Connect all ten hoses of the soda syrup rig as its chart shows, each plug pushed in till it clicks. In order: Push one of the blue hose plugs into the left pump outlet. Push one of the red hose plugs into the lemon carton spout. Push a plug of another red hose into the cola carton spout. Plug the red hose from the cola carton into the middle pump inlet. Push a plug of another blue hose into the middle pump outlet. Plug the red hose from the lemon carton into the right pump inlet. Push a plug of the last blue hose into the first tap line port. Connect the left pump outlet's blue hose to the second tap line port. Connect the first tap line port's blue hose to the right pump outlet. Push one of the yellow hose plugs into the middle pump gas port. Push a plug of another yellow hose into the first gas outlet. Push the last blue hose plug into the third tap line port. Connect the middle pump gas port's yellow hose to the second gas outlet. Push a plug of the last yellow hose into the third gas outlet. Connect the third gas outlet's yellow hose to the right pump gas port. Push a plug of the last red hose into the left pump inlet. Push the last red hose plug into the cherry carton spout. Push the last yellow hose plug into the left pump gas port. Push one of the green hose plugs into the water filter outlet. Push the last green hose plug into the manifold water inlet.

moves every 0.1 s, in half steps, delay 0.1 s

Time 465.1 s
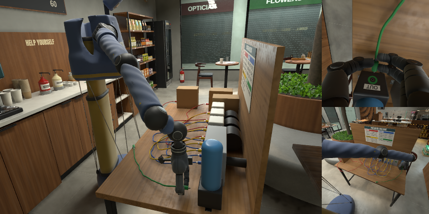C520 R516651412506600498519501598006t500486657i515513659m485515660e452531508

R519498500e504526511
hold
R495492504
hold
R494492508
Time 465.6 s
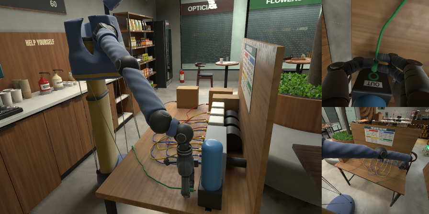C520 R520653411506600498519501598006t500486657i515513659m485515660e453534510

hold
hold
hold
R493490511
Re500508500
Re499512498
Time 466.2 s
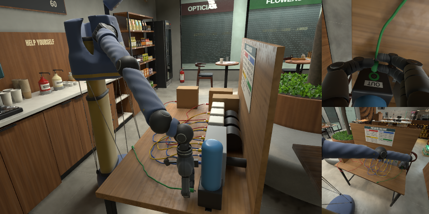C520 R520653410506600497519502598006t500486657i515513659m485515660e453534510

Re499516496
R495488510e497518497
Re496520495
Re496522495
Re498524494
